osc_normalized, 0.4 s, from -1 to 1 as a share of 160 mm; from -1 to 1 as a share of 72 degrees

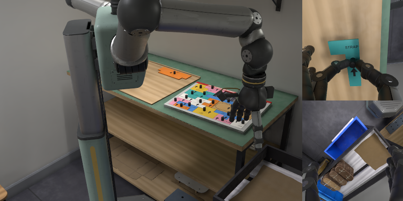R 381 -497 341, 0 0 -100, 0 100 0, 126, tips 0 -75 145, 23 74 147, 0 74 147, -23 74 147. L 40 584 78, 1 -1 -100, -88 -47 -1, 7, tips 0 14 144, 23 -77 145, 0 -11 145, -23 -81 144. Base. Camera 47 -1241 873, 7 88 -48, 99 -11 -5

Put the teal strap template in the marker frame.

[0.009, -0.012, -0.008, 0.000, 0.000, 0.000, -1.00, 0.000, 0.000, 0.000, 0.000, 0.000, 0.000, 0.000, 0.000, 0.000, 0.000, 0.000, 0.000, 0.006, -0.007, 0.004, 0.000, 0.000, 0.000, 1.00, 0.000, 0.000, 0.000, 0.000, 0.000, 0.000, 0.000, 0.000, 0.000, 0.000, 0.000, 0.000, 0.079, -0.122, -0.153]
